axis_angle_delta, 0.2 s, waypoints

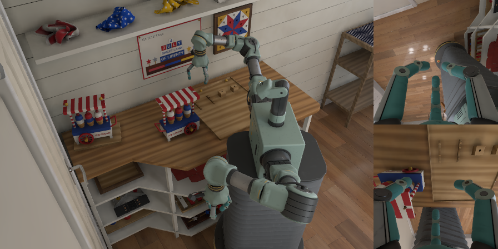R 321 -529 280, 0 1 -100, -100 4 0, 93, tips 0 -61 147, 43 25 147, -45 26 147. L 303 336 278, 0 0 -100, 69 -73 0, 30, tips 0 23 147, 20 -11 146, -20 -12 147. Base. Camera 374 1053 1395, 2 -73 -68, -100 1 -4

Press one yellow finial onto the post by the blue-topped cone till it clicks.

right position: -2.4 -5.9 -2.4; rotation: -0.88 0.47 -0.04 0.8; gripper: 7.4; thumb: 0.0 0.9 0.0; index: -1.0 -0.6 0.0; middle: 1.0 -0.6 0.0
left position: 0.0 0.0 0.0; gripper: 3.0; thumb: 0.0 0.0 0.0; index: 0.0 0.0 0.0; middle: 0.1 0.0 0.0
base: 0.0 0.0 0.0
